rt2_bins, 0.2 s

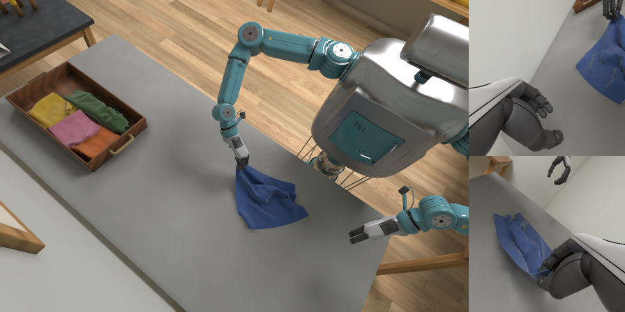R 423 -329 890, 8 18 -98, 41 89 20, 0, tips 15 42 122, 21 55 124, 4 54 123. L 443 140 1011, 0 0 -100, -82 58 0, 34, tips 15 -23 124, 21 -71 125, 4 -71 125. Base. Camera 870 -165 1792, -45 -19 -87, -58 80 12

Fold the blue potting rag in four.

0 128 129 126 128 128 128 255 128 128 128 128 128 128 128 128 128 123 115 121 128 128 128 155 128 130 128 128 126 128 128 126 128 128 128 128
